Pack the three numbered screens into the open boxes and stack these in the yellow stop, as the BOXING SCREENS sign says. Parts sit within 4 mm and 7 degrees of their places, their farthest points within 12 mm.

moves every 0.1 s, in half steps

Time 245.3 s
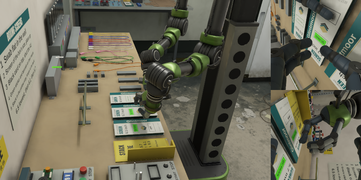C530 R522640487494507400500400493126t500425645i512575646m488574647e567600615 L513646474468565569525576440013t500516645i512485646m488485646e584600511

R501482501 L477482493514478505500
R501470514 L472482504514476505500
R498460536 L461480519514474505500
R495456568501500499500 L448478540513472506500
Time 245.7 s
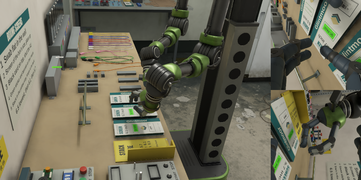C530 R522636489494507400500400493126t500425645i512575646m488574647e567600617 L508643475456557569530582452013t500516645i512485646m488485646e583600510

R494462602505502497500 L433476560510470507500
R496474628511506497500 L421474579509470508500
R501488643515508498500 L410472594508468509500
R505500647518510498500 L404470602508466509500
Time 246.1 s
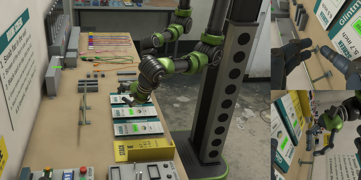C530 R520632509491514401498401487126t500425645i512575646m488574647e575601629 L494639486442552563534585461013t500516645i512485646m488485646e585601513

R507506648520510496500 L402470606508464509500
R507508648521510497500 L401470605508464509500
R507510648522512496500 L402470606508464509500
R507510648522512496500 L402470606508466509500
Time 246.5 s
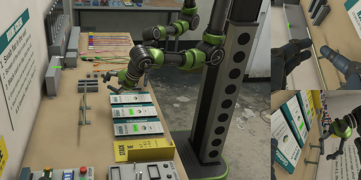C530 R521634532486525404495403475126t500425645i512575646m488574647e587599641 L477634502429547552537588471013t500516645i512485646m488485646e587601516

R507510648522512496500 L401470607508466509500
R507510648520512496500 L400472606506466511500
R507510648520512496500 L400472606506464511500
R507510646520510496500 L402476600506462511500
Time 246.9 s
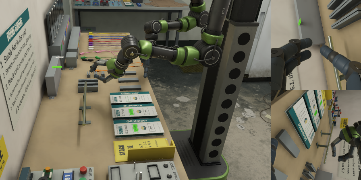C530 R521635556480536409491407465126t500425645i512575646m488574647e602594646 L461630518418541539537591481013t500516645i512485646m488485646e585601516

R505510641522510496500 L405480597506460511500
R505510623520510496500 L409488590506458511500
R504508595515508498500 L410494583503456511500
R503506562 L414502576503454511500
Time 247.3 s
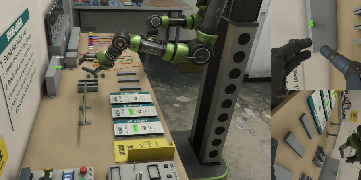C530 R521637575477546414488411456126t500425645i512575646m488574647e614591639 L445628531409536519535593492013t500516645i512485646m488485646e577600518

R502504534506502500500 L416506573501452511500
L420510568502452513500
L421512564501454511500
R501498501 L426520552502462510500
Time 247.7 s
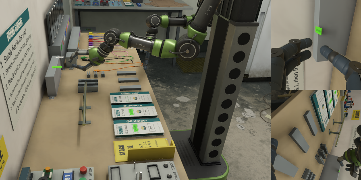C530 R521637578477547415487412455126t500425645i512575646m488574647e616590636 L433630540405530498530595500013t500516645i512485646m488485646e565597523

L434530535502472507500
L441536517502484504500
L449534503
L457526497
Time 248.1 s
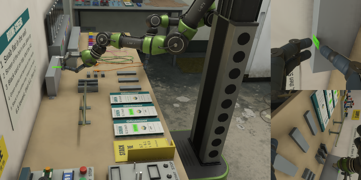C530 R521637578476547415487412455126t500425645i512575646m488574647e616590637 L422635544405527486527596504013t500516645i512485646m488485646e553593528

L467516495
L479508497
hold
L497500497
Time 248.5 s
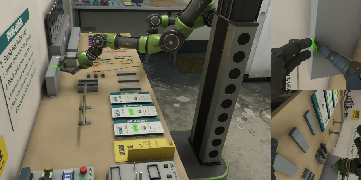C530 R521637578476547415487412455126t500425645i512575646m488574647e616590637 L418637544405527486527596504013t500516645i512485646m488485646e548590529

hold
hold
L501498499
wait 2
R501500499
L503498497
R503500497
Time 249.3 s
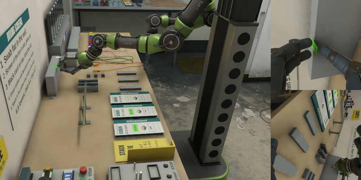C530 R521637578476547415487412455126t500425645i512575646m488574647e616590637 L417637543405528486527596504013t500516645i512485646m488485646e548590529

hold
hold
hold
Lt500497500i500504500m500504500
Lt500496500i500505500
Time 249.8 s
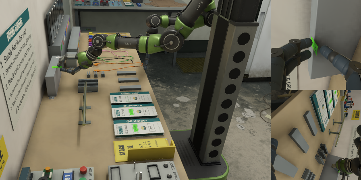C530 R521637578476547415487412455126t500425645i512575646m488574647e616590637 L417637543405528486527596504013t500516645i512486646m488485646e548590529

Lt500496500m500505500
Lt500496500i500505500m500505500
Lt500496500i500505500m500505500
Lt500496500i500505500m500505500
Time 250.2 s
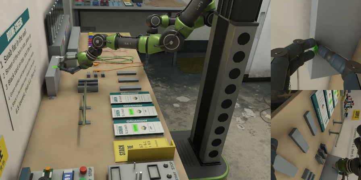C530 R521637578476547415487412455126t500425645i512575646m488574647e616590637 L417637543405528486527596504001t500510645i512492647m488492647e548590529

Lt500496500i500504500m500504500
Lt500499499i500501499m500501499
hold
L500498500
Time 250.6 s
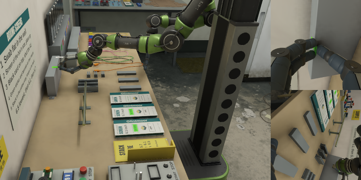C530 R521637578476547415487412455126t500425645i512575646m488574647e616590637 L418637543405528486527596504000t500509645i512493647m488493647e548590529

L503496500
L506488500
L510482501
L524476497500506497500
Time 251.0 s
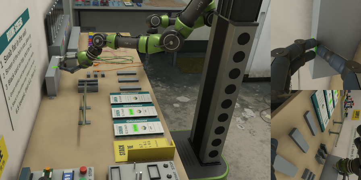C530 R521637578476547415487412455126t500425645i512575646m488574647e616590637 L417636543405527486527596504000t500509645i512493646m488493646e549590529

L544472493500514497500t500499500
L567468485500528494500
L589470478500538492500
L603472474498546490500
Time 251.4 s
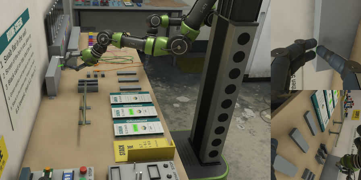C530 R521637578476547415487412455126t500425645i512575646m488574647e616590637 L426632542405531497531595500000t500509645i512493646m488493646e558595525

L609474474498548490500
R498500493 L608478473498550490500
R494498486497498500500 L605484473497550489500
R484498461490496502500 L599494470494550489500
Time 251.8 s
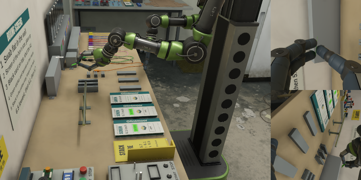C530 R521637577477547415488412455126t500425645i512575646m488574647e615590637 L443628539409536522535593491000t500509645i512493646m488493646e573599519

R474496436485492502500 L593504465489550488500
R461494409478490504500 L587516463487548488500
R451492389475488504500 L581522460485548487500
R448492378472486504500 L580526459485548487500
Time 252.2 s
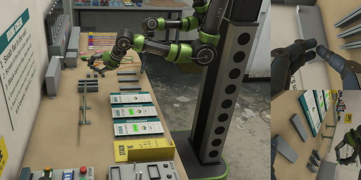C530 R515637565480537409491407464126t500425645i512575646m488574647e605594639 L458630534421544542537590475000t500509645i512493646m488493646e581600517

R446492374471486506500 L578528457484548485500
R446492371471486506500 L578528457484548485500
R448490373471486506500 L577528459482546487500
R449490377471486506500 L577528459484546488500
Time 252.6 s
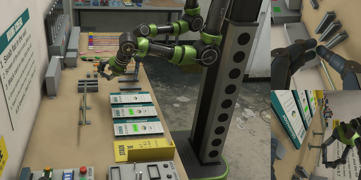C530 R507635544487522403496402478126t500425645i512575646m488574647e589599636 L470635528438554557535584458000t500509645i512493646m488493646e584601517

R453492385473486506500 L577528459484546488500
R461494409479490505500 L577528459485548487500
R471494434486492504500 L577528462484548485500
R484496464490496502500 L577528462484548485500
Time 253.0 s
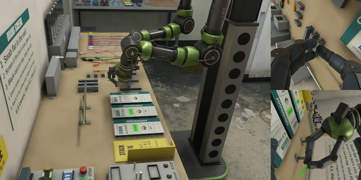C530 R501634528493509401499400491126t500425645i512575646m488574647e576601629 L483640521458563565528577443000t500509645i512493646m488493646e585601516

R493496483 L577528462482548487500
L576526463482546487500
L570524466484542488500
L557520473487534491500
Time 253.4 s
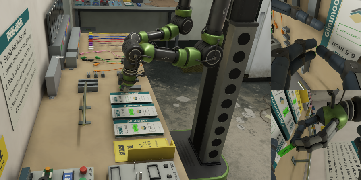C530 R500634525494507400499400493126t500425645i512575646m488574647e574601628 L496645516480572567517570430000t500509645i512493646m488493646e586601516

L541516478491526492500
L525508487
L512504495497508497500
L506500500
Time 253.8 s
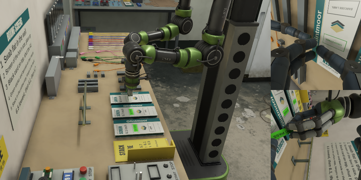C530 R500634525494507400499400493126t500425645i512575646m488574647e574601627 L501647513490575566511567426000t500509645i512493646m488493646e586601516

hold
hold
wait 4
L502500504
hold
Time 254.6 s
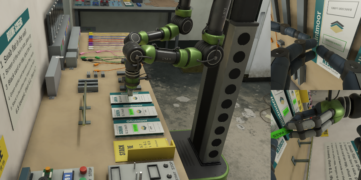C530 R500634525493507400499400493126t500425645i512575646m488574647e574601627 L501647513490575566511566426000t500509645i512493646m488493646e586601516

hold
L501498501
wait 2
L501504499500500497500
L501508496500498494500
L500516494498498490500
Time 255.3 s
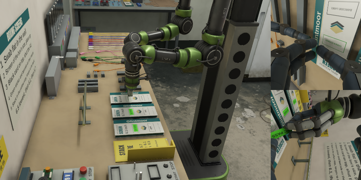C530 R500634525493507400499400493126t500425645i512575646m488574647e574601627 L501648513491575566512566426000t500509645i512493646m488493646e586601516

R501500499 L500520494497496489500
R501502496 L500520494495498490500
R502506491 L501518493494498495500
R503510484 L502514491494500497500
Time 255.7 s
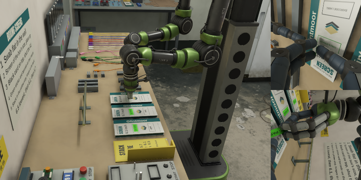C530 R499634525493507400499400493126t500425645i512575646m488574647e574601627 L501651512494576564517564425000t500509645i512493646m488493646e584601516

R506516478501500501500 L504514490493500499500
R504518474 L504512493
R504520474 L504514493496500499500
R503520479 L503514494496500499500
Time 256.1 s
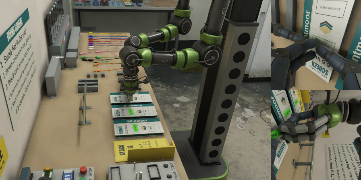C530 R500637521494507400500400493126t500425645i512575646m488574647e572601626 L501653510495578562517562423000t500509645i512493646m488493646e584601516

R503518484 L503514494496500499500
R504516490 L501510496
R503514494 L501508499
R503512497
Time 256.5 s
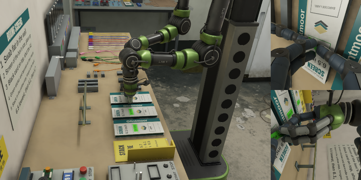C530 R500640519493507400500400493126t500425645i512575646m488574647e571601625 L501655510495579561517560422000t500509645i512493646m488493646e583601516

R501508499
R503506500
hold
hold
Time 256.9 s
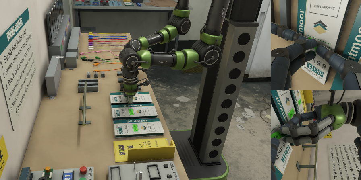C530 R500641518493507400500400493126t500427646i512575646m488574647e570601625 L501656510495580560517560422000t500509645i512493646m488493646e583601516

Rt500497499
Rt500496499
Rt500495498
L501498501
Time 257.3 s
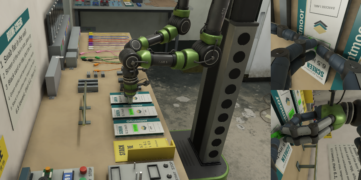C530 R500641518493507400500400493126t500427647i512575646m488574647e570601625 L501656510495580560517560422000t500509645i512493646m488493646e583601516

Rt500495497 L502496504
Rt500494497 Lt500502500i500498500m500498500
L502496504t500503500i500497500m500497500
Rt500493497 Lt500504500i500496500m500496500
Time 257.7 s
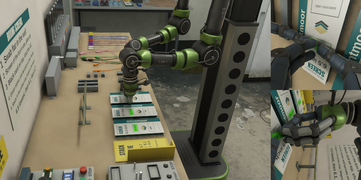C530 R500641518493507400500400493126t500427646i512575646m488574647e570601625 L501655510495580560517560422001t500510645i512492646m488492646e583601516

hold
Rt500493497 Lt500502500
Rt500493497
Rt500492497 Lt500501500
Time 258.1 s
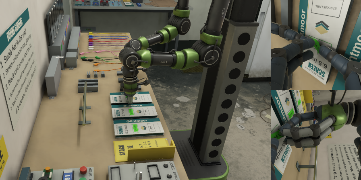C530 R500640518493507400500400493126t500426646i512575646m488574647e570601625 L501655510495580560517560422007t500513645i512490646m488489646e583601516

L501496501
L502494504
Rt500492496 L500492506
L500490506
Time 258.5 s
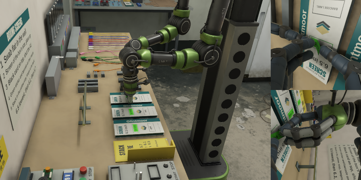C530 R500640518493507400500400493126t500426646i512575646m488574647e570601625 L501654510495580560517560422007t500514645i512489646m488489646e583601516

L500490503
Rt500491496 L501492499
Lt500499500
Rt500491495 L503494497
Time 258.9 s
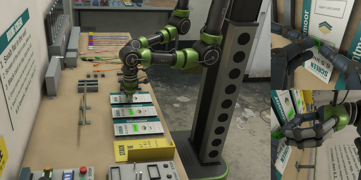C530 R500640518493507400500400493126t500426646i512575646m488574647e570601625 L501654511495580560517560422008t500515646i512489646m488489646e583601516

Rt500491495 Lt500498499
hold
L501496499i500499500
Rt500491495 Lm500499500
Li500499500
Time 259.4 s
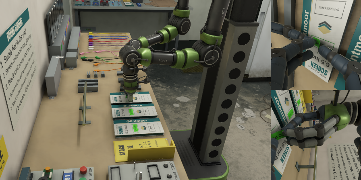C530 R500640518493507400500400493126t500426645i512575646m488574647e570601625 L501653510495580560517560422007t500513645i512489646m488489646e583601516

Rt500490496 Lt500500501
Li500499501
hold
hold
hold
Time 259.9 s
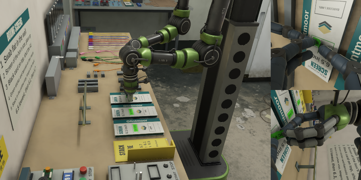C530 R500640518493507400500400493126t500425646i512575646m488574647e570601625 L501653510495580560517560422008t500513646i512488647m488488646e583601516

Rt500490495 L501498499
L501496499
Rt500490494 L501496496
L502494491
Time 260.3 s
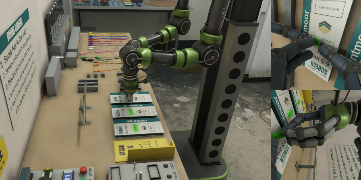C530 R500640518493507400500400493126t500425646i512575646m488574647e570601625 L501653510495580560517560422008t500513646i512488647m488488646e583601516

L503494484
L504494477
L506494473
L506494473
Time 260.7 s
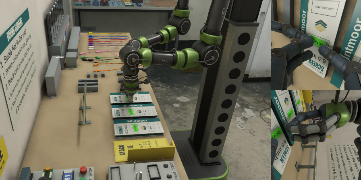C530 R500640518493507400500400493126t500425645i512575646m488574647e570601625 L502652507495579561517560422008t500513646i512488647m488488646e583601515

L505496480
hold
hold
L500498500
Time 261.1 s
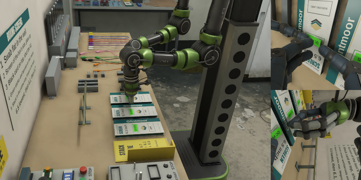C530 R500640518493507400500400493126t500425645i512575646m488574647e570601625 L502651504495579560517560422008t500513646i512488647m488488646e583601515

hold
hold
R503502503 L499498499501498501500t500502500i500498500m500497501
R503498500 L497496497503496503500
R503492500t500490496 L493492493504490504500
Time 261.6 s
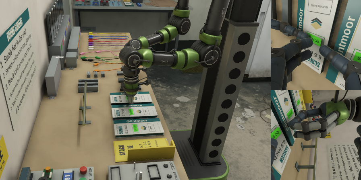C530 R500640518493507400500400493126t500424644i512575646m488574647e570601625 L502651504494579561518561423011t500515646i512486647m488486647e582601515

R504486498 L487488491509486505500m500499500
R504482493 L484484488510484507500
R506480487t500495497 L481484488512482508500
R507484474t500496498 L482484487513482509500
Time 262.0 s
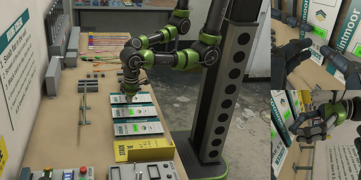C530 R501637516493507400500400493126t500416641i512575646m488574647e570601625 L499649502485575564522566428012t500515646i512486647m488486647e582600514

R507488466t500505502 L481484488513482509500
R505500467t500508504 L482484487513482509500
R503510479t500508504 L479484487513480509500
R502518489 L479484487515480508500
